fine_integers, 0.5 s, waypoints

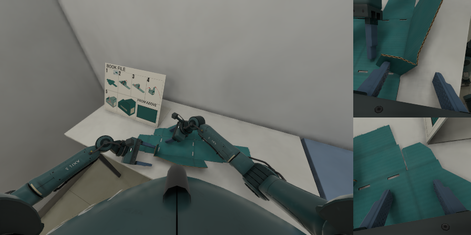R 507 41 18, 18 64 -75, 96 -27 0, 70. L 374 124 41, 6 -81 -59, -94 15 -30, 74. Base. Head 0 46. Camera 107 0 577, 70 0 -71, 0 -100 0
50726,4093,1802,-20696,-15629,-7900,7000,37419,12351,4092,14365,-19718,10559,7363,0,0,0,15,7982

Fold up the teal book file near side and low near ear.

50235,3733,-857,-21050,-15880,-7432,7000,38108,8791,4058,14347,-19735,10684,5665,-9,4,0,17,7982
